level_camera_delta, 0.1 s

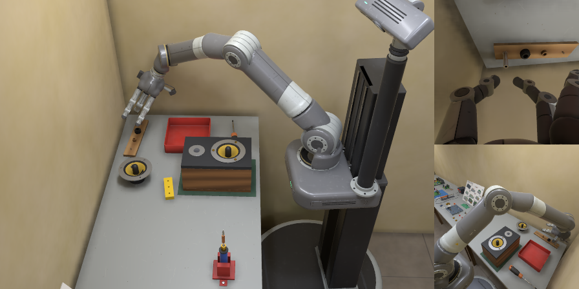R -348 1218 1645, -50 86 3, -17 -7 -98, 26, tips 0 -26 176, 30 123 158, 0 24 178, -30 123 158. Base. Camera 1331, -1 66 75, 100 2 0

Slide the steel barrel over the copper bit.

R499525499500500500501t500500500i500503497m500500500r500503497 B500500500
